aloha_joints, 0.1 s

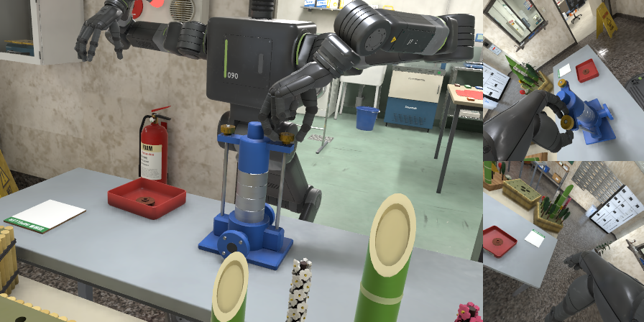R joints 113 96 -70 140 -86 91 -136, 291 -339 323, 0 0 -100, 100 0 0, 96, tips 15 -12 123, 21 106 124, 4 106 125, -13 107 122, -28 104 102. L joints 125 67 -118 95 129 -66 -50, 457 308 257, -1 1 -100, -36 93 1, 31, tips 15 -24 124, 24 -70 125, 6 -70 126, -10 -41 63, -21 -39 56. Torso joints 276. Base. Camera 1184 612 455, -83 -45 -31, -50 86 7
[2.184, 1.169, -2.058, 1.651, 2.256, -1.151, -0.872, 0.32, 0.015, -0.024, 0.124, 0.024, -0.070, 0.125, 0.006, -0.070, 0.126, -0.010, -0.041, 0.063, -0.021, -0.039, 0.056, 1.978, 1.683, -1.219, 2.448, -1.502, 1.585, -2.371, 1.00, 0.015, -0.012, 0.123, 0.021, 0.106, 0.124, 0.004, 0.106, 0.125, -0.013, 0.107, 0.122, -0.028, 0.104, 0.102, 0.276, 0.000, 0.000, 0.000]

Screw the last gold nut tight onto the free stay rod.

[2.329, 1.254, -2.164, 1.856, 1.949, -0.965, -0.268, 0.32, 0.015, -0.024, 0.124, 0.024, -0.070, 0.125, 0.006, -0.070, 0.126, -0.010, -0.041, 0.065, -0.021, -0.039, 0.057, 1.980, 1.681, -1.216, 2.447, -1.500, 1.588, -2.370, 1.00, 0.015, -0.012, 0.123, 0.021, 0.106, 0.124, 0.004, 0.106, 0.125, -0.013, 0.107, 0.122, -0.028, 0.104, 0.102, 0.275, 0.000, 0.000, 0.000]
